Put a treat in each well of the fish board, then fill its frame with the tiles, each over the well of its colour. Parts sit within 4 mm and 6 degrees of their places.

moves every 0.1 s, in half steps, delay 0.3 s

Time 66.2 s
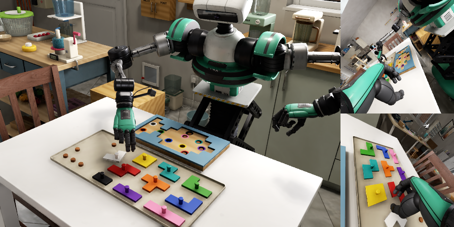C527 R465664507501600499510499400026t515526624i524567626m506568626r490540566l479539559e449617615 L606641504473596509589528463026t515474624i523433625m506433625r490460567l479461560e680591558

R386512477499520502500
R391514478499518502500
R412522482499512502500
R438524486
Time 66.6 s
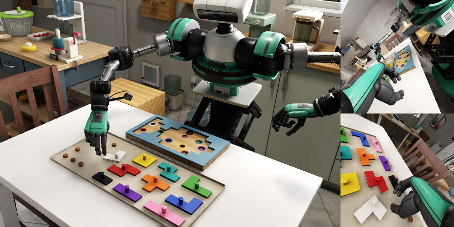C527 R445665502501600499498499400026t515526624i524567626m506568626r490540566l479539559e450616612 L605641504473596509589528463026t515474624i523433625m506433625r490460567l479461560e680591558

R467522493499502502500
R488516497
R498508499
hold
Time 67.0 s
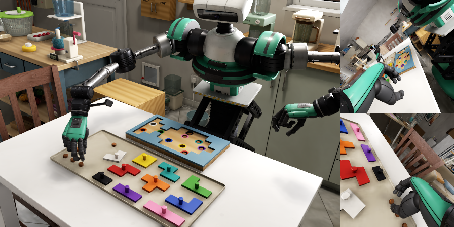C527 R428670499501600499491499400026t515526624i524567626m506568626r490540566l479539559e454617603 L605641504473596510589528463026t515474624i523433625m506433625r490460567l479461560e680591558

hold
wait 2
R502508501
R503516499503500499500t500504500i500496500m500497500
R503524499t500506500i500494500m500495500
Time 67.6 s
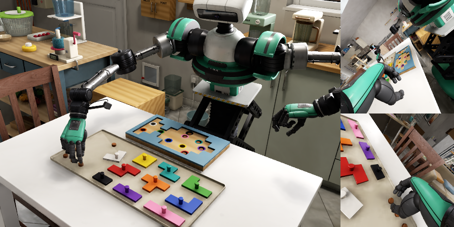C527 R428671499500600499491499400026t515526624i524567626m506568626r490540566l479539559e454617603 L606641504473596510589528463026t515474624i523433625m506433625r490460567l479461560e680591558

R501524498i500494500m500495500
R500520500t500505500i500493500m500494500
R500512500t500504500i500493500m500494500
Rt500504500i500493500m500494500
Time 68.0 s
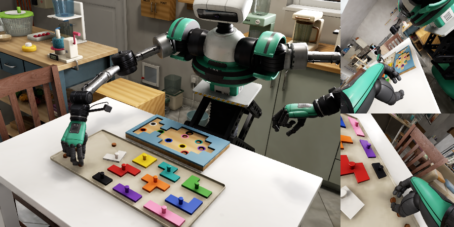C527 R428676499501600500491500400017t515531624i524562626m506563626r490540566l479539559e456619602 L606641504473596510589528463026t515474624i523433625m506433625r490460567l479461560e680591558

Rt500499499i499493499m500500499
Rt501504499i499498499m500497498
Rr500500498l500500498
hold
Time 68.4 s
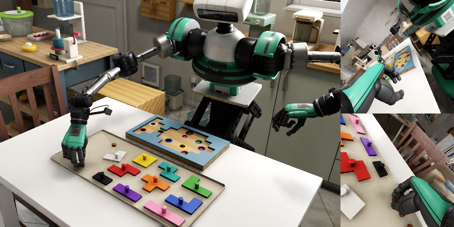C527 R428677498501600500491500400011t515532625i525556626m506560627r490540566l479539559e456620601 L606641504473596509589528463026t515474624i523433625m506433625r490460567l479461560e680591558

Rr500500498
hold
hold
R500486500
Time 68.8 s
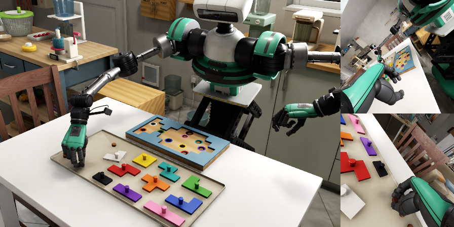C527 R428677499501600500491500400011t515532625i524556626m506559625r490540564l479539558e456620601 L606641504473596510589528463026t515474624i523433625m506433625r490460567l479461560e680591558

R506470502
R527454510
R556448520e470480547
R583454530
R602466534
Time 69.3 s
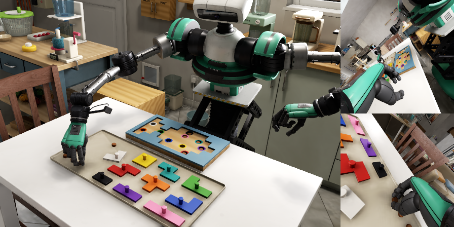C527 R428675499501600500491500400011t515532625i524556626m506559625r490540563l479539557e455619602 L605641504473596510589528463026t515474624i523433625m506433625r490460567l479461560e680591558

R611476538
R613482539
R613488539
R616492538e494498520
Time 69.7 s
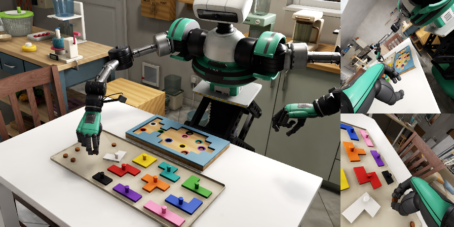C527 R443665504500600500491500400011t515532625i524556626m506559625r490540563l479539557e450616613 L606641504473596510589528463026t515474624i523433625m506433625r490460567l479461560e680591558

R616496538e497500512
R614496537e500502504
R613502539
R611502538t499505499m500499500r500501499l500501499
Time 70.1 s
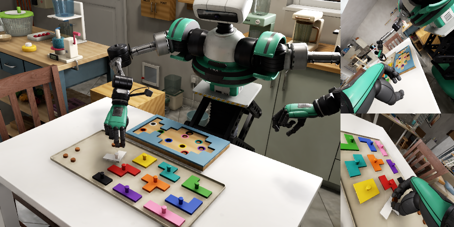C527 R466663512500600500490500400011t515532625i524556626m506559625r490540563l479539557e448616619 L606641504473596510589528463026t515474624i523433625m506433625r490460567l479461560e680591558

R613506539
R611508538
R611512538e515520465
R605516536e520520461
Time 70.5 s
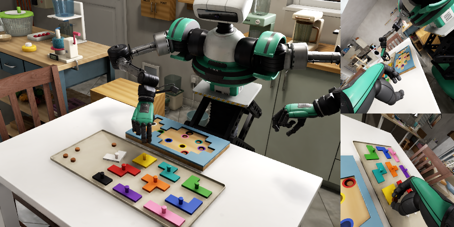C527 R492663520500600500490500400011t515532625i524556626m507560626r490541563l479540557e449618618 L606641504473596510589528463026t515474624i523433625m506433625r490460567l479461560e680591558

R586522529500498500500e522522466
R563522521e518522476
R535522513
R513516506
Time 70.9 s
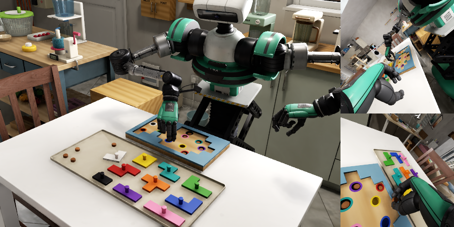C527 R514666528500600500491500400011t514533625i524556626m507560626r490541562l479540557e453623610 L606641504473596510589528463026t515474624i523433625m506433625r490460567l479461560e680591558

R502508501
Rt501504499m500497499
hold
hold
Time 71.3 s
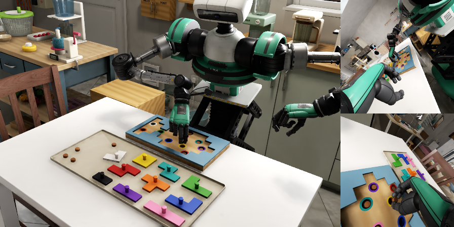C527 R521670530500600500491500400011t514533625i524556626m507560626r490541562l479540557e454625608 L605641504473596510589528463026t515474624i523433625m506433625r490460567l479461560e680591558

R498500499
hold
hold
hold
